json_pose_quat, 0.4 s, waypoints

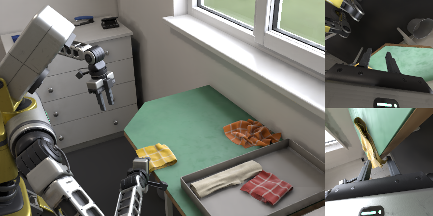R 404 -58 1, 54 76 -38, -22 -31 -93, 44. L 362 222 132, 7 -12 -99, 82 57 -1, 41. Base. Camera 24 -1078 875, 35 79 -50, 90 -43 -5
{"right": {"position": [0.404, -0.058, 0.001], "rotation": [0.532, -0.791, 0.251, -0.170], "gripper": 0.044}, "left": {"position": [0.362, 0.222, 0.132], "rotation": [0.059, 0.464, 0.883, -0.037], "gripper": 0.041}, "base": [0.000, 0.000, 0.000]}

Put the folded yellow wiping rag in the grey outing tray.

{"right": {"position": [0.401, -0.061, 0.006], "rotation": [0.532, -0.791, 0.252, -0.170], "gripper": 0.030}, "left": {"position": [0.363, 0.222, 0.132]}}
